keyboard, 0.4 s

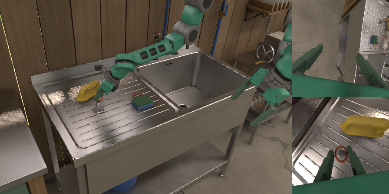R -189 719 1006, -55 83 10, 18 0 98, 38. L 366 517 695, -39 91 13, -39 -29 88, 104. Base. Camera 800, 4 57 82, 100 -6 0

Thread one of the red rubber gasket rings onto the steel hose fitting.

R> f22 w1 x1
